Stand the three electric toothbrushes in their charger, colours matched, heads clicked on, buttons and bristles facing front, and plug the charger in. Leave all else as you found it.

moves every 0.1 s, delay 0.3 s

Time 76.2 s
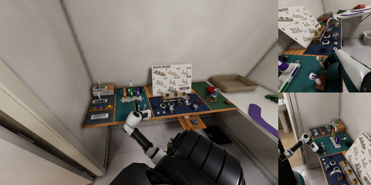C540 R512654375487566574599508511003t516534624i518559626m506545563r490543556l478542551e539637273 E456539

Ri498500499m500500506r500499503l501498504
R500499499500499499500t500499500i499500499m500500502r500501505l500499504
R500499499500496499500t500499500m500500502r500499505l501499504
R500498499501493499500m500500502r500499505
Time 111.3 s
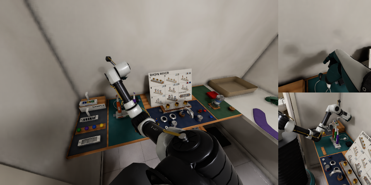C540 R458596404447582520535500594022t515521624i516572626m506543574r490540566l478539560e505611318 E456539

R500502498500503499500
R499507497500506499500
R499514496499509498500
R500520496498513497500
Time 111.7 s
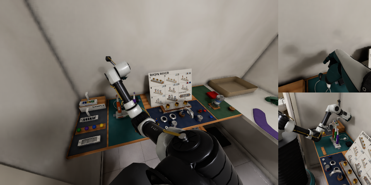C540 R459596403447582521536500593022t515521624i516572626m506543574r490540566l478539560e505611318 E456539

R501524497498516496500
R501527497498517496500
R501528498498517496500
R501529498497517496500
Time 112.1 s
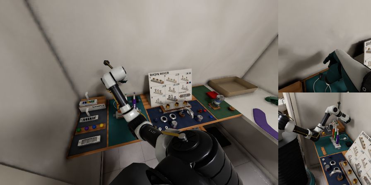C540 R459603403454584527551501586022t515521624i516572626m506543574r490540566l478539560e500613314 E456539

R501529497497517496500
R501529497497518497500
R501529497497518497500
R501528497496517497500
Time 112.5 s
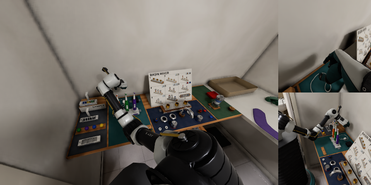C540 R460617403467588533571500570022t515521624i516572626m506543574r490540566l478539560e495615309 E456539

R502529496496517498500
R503529496496517498500
R503528495496516498500
R503525494496514498500
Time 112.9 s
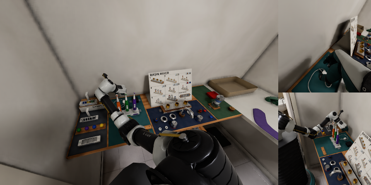C540 R461630402480591536587500549022t515521624i516572626m506543574r490540566l478539560e490613307 E456539

R503519495497511499500
R502512496498507500500
R501505497499504500500
hold
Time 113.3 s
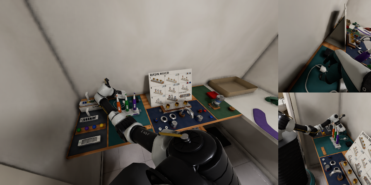C540 R463643400491594534596500528022t515521624i516572626m506543574r490540566l478539560e486609309 E456539

hold
hold
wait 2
R501497499
hold
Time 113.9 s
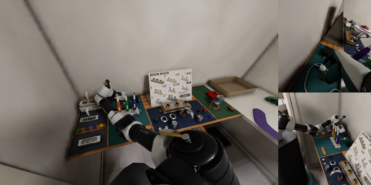C540 R463646400492594533597500523022t515521624i516572626m506543574r490540566l478539560e485607310 E456539

R500498499
hold
hold
R506504499503501501500
R511510500504501501500t500502500i500497500
